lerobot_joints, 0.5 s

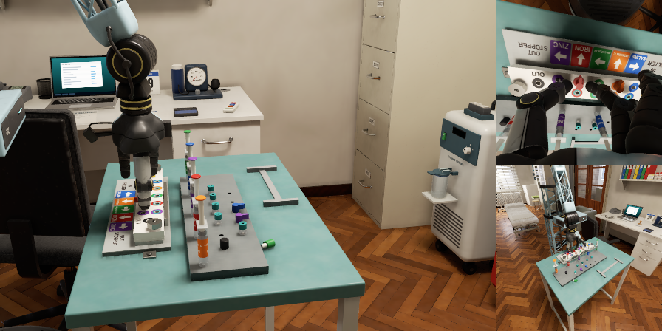R joints 57 27 26 132 -19 27 -106, 445 -243 63, -1 7 -100, 1 100 7, 24, tips 0 -25 176, 30 108 169, 0 22 178, -30 108 169. Torso joints 522. Camera 395 -1228 466, 25 91 -34, 96 -27 -1
{"j1.pos": 57.0, "j2.pos": 27.2, "j3.pos": 25.9, "j4.pos": 132.4, "j5.pos": -18.7, "j6.pos": 26.6, "j7.pos": -105.7, "grip.pos": 16, "thumb_x.pos": 0.0, "thumb_y.pos": -25.0, "thumb_z.pos": 175.9, "index_x.pos": 30.3, "index_y.pos": 107.8, "index_z.pos": 169.1, "middle_x.pos": 0.0, "middle_y.pos": 21.9, "middle_z.pos": 178.3, "ring_x.pos": -30.3, "ring_y.pos": 108.3, "ring_z.pos": 168.8, "t1.pos": 522.4}

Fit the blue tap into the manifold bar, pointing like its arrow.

{"j1.pos": 60.0, "j2.pos": 21.1, "j3.pos": 31.4, "j4.pos": 125.6, "j5.pos": -11.8, "j6.pos": 38.9, "j7.pos": -108.2, "grip.pos": 16, "thumb_x.pos": 0.0, "thumb_y.pos": -24.7, "thumb_z.pos": 176.1, "index_x.pos": 30.3, "index_y.pos": 122.7, "index_z.pos": 158.3, "middle_x.pos": 0.0, "middle_y.pos": 22.1, "middle_z.pos": 178.2, "ring_x.pos": -30.3, "ring_y.pos": 123.3, "ring_z.pos": 157.9, "t1.pos": 522.4}
